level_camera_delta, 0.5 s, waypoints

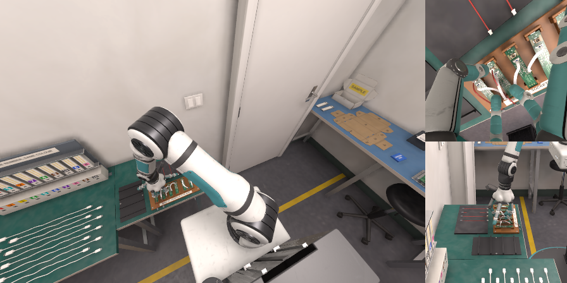R -312 868 350, -4 99 9, 41 10 -91, 45, tips 0 -30 147, 113 -36 129, 18 24 146, -18 24 146, -113 -37 129. Base. Camera 1731, 0 77 63, 100 0 0

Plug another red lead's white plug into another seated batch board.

R506514492499501500501t500500499i500500500m500500500r500500500l500500500 B500500500
